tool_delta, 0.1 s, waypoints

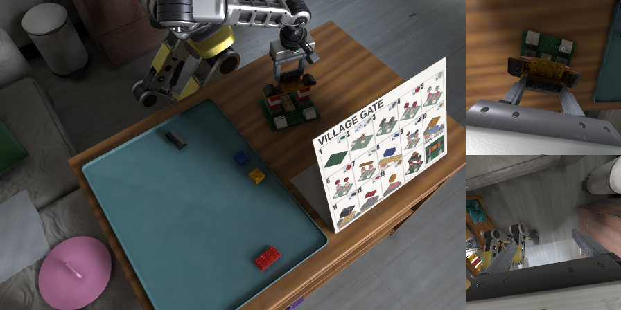R -698 848 1262, 0 100 0, -56 0 83, 110. L 129 822 753, 1 100 -1, -95 1 -31, 63. Base. Camera 1735, -4 86 51, 100 4 0

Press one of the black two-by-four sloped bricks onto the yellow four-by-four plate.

R500499500500500500500 L500500515500500500491 B500500500
